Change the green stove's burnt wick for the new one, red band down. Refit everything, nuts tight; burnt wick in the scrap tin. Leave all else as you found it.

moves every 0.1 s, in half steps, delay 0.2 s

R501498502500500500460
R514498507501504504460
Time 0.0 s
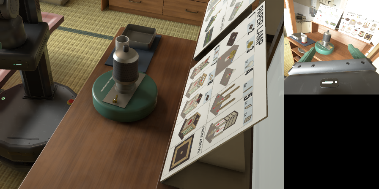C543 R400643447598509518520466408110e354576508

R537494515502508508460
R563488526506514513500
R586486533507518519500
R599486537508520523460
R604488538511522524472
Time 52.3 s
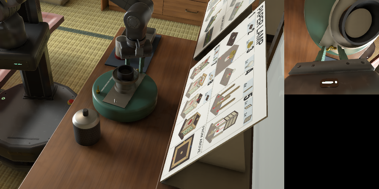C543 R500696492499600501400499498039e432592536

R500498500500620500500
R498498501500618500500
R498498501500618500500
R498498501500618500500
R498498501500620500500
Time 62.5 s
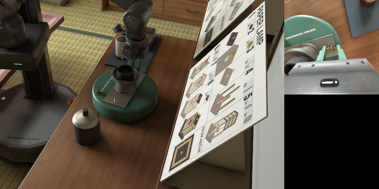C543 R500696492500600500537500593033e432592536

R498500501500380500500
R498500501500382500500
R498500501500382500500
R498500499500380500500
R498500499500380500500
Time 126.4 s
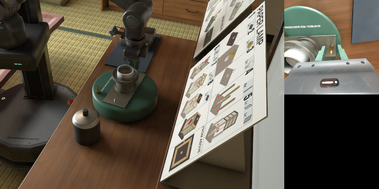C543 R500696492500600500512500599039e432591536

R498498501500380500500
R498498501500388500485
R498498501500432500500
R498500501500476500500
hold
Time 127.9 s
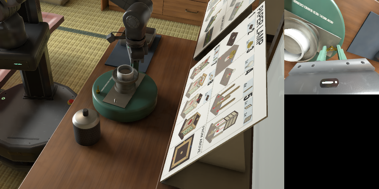C543 R500696492500600500507500600033e432591536

R498498501500620500500
R498498501500620500500
R498498499500618500500
R498498499500618500500
R498498499498620501500
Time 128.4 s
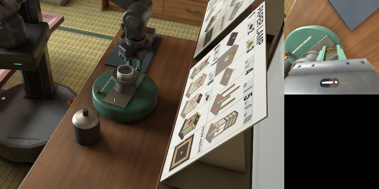C543 R500696492500600500593500537033e432591536

R496498499500620500500
R496498499500612500510
R496498499501570502506
hold
R498498501500504500500
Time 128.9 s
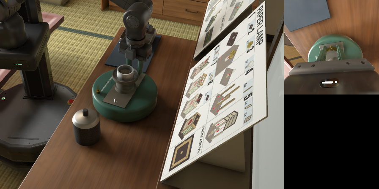C543 R500696492500600500583500445043e432592536

R499498502500492500500
R499498502500450500500
R498498501500404500500
R498500501500384500500
R500500500499382498500
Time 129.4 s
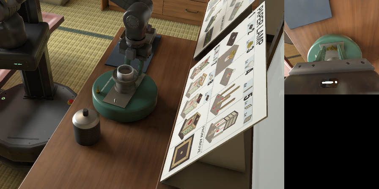C543 R500696492499600500597501477039e432591536

R500498500499382498500
R498498501500380500500
R498498501500380500500
R498498501500382500500
R498498501500382500500
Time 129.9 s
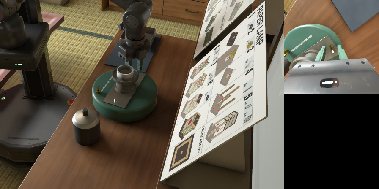C543 R500696492500600500563500577039e432591536

R498498501500380500500
R498500501500380500500
R498498501500382500500
R498498501500382500500
R498498501499388498485
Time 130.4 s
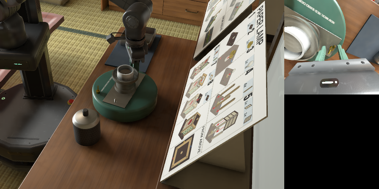C543 R500696492500600500458500591039e432591536

R498500501499430498500
R498498501500476500500
hold
hold
hold
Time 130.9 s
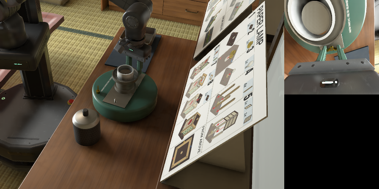C543 R500696492501600500418500557033e432591536

R498498501500508500500
R498498501500550500500
R498498501500594500500
R498498501500614500500
R498498501500618500500
R498498501500620500500
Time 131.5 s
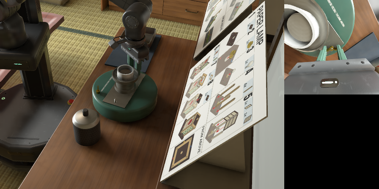C543 R500696492501600500462500593033e432591536

R498498501500620500500
R498498501500620500500
R498498501500620500500
R498498501500618500500
R498498499500618500500
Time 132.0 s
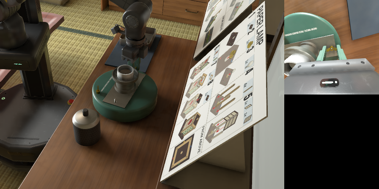C543 R500696492500600499568500574033e432591536

R498498499500620500500
R498498499500620500500
R498498499500620500500
R498498499500610500500
R496498499500570500500
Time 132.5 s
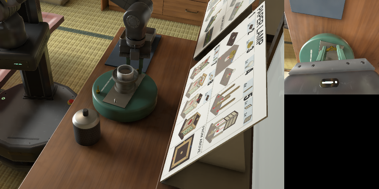C543 R500696492500600500596500471033e432592536

hold
hold
hold
R498498501500500500500
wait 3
R498498501500500500510
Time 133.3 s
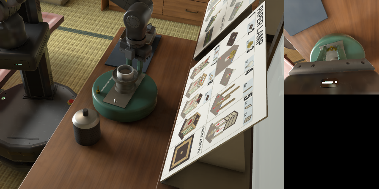C543 R500696492500600500582500443033e433592536

R498498501500500500506
hold
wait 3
R498498501500480500500
R496498499500434500500
R496498499500398500500
